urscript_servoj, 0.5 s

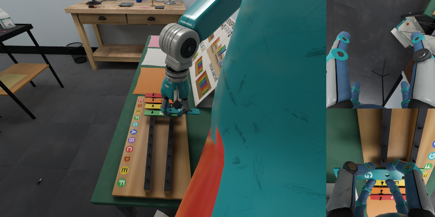R joints 27 76 -74 123 50 -60 80, 248 -373 90, -1 -1 -100, 95 -30 0, 31, tips 0 -22 122, 22 0 122, 0 22 121, -22 0 122. L joints 85 58 -52 88 -82 111 -40, 485 271 508, 0 -1 -100, 0 -100 1, 126, tips 0 73 123, 73 0 123, 0 -73 123, -73 0 123. Torso joints 646. Base. Head -60 45. Camera 116 -71 423, 35 -61 -71, -87 -50 0
servoj([0.4690, 1.3291, -1.2900, 2.1424, 0.8754, -1.0454, 1.3994]) # right
rq_move(193) # right
set_thumb([0.000, -0.022, 0.122]) # right
set_index([0.022, 0.000, 0.122]) # right
set_middle([0.000, 0.022, 0.121]) # right
set_ring([-0.022, 0.000, 0.122]) # right
servoj([1.4833, 1.0169, -0.9122, 1.5327, -1.4366, 1.9436, -0.6963]) # left
rq_move(0) # left
set_thumb([0.000, 0.073, 0.123]) # left
set_index([0.073, 0.000, 0.123]) # left
set_middle([0.000, -0.073, 0.123]) # left
set_ring([-0.073, 0.000, 0.123]) # left
set_torso([0.646])
set_base([0.000, 0.000, 0.0000])
set_head([-1.0475, 0.7839])

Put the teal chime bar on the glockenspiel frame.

servoj([0.5608, 1.1495, -1.2812, 1.9953, 0.9167, -1.1306, 1.3881]) # right
rq_move(222) # right
set_thumb([0.000, -0.004, 0.113]) # right
set_index([-0.002, -0.001, 0.109]) # right
set_middle([0.000, -0.001, 0.109]) # right
set_ring([0.004, -0.001, 0.108]) # right
set_base([0.000, 0.000, 0.0001])
set_head([-1.0474, 0.7825])
